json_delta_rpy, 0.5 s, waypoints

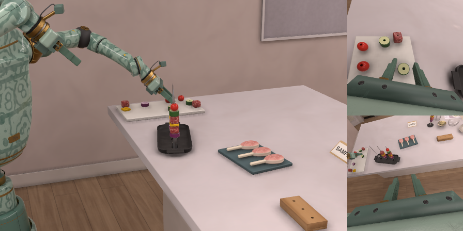R 525 -125 391, 48 52 -70, 74 -68 1, 34. L 492 609 64, 64 31 -70, 44 -90 0, 43. Base. Camera 1447 -1416 734, -40 86 -32, 91 42 -1

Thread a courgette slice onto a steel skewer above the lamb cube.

{"right": {"position": {"x": 0.1, "y": -0.3, "z": -0.1}}, "left": {"position": {"x": 0.9, "y": -2.1, "z": -30.9}, "rotation": {"roll": 0.1, "pitch": 0.0, "yaw": 0.1}}}
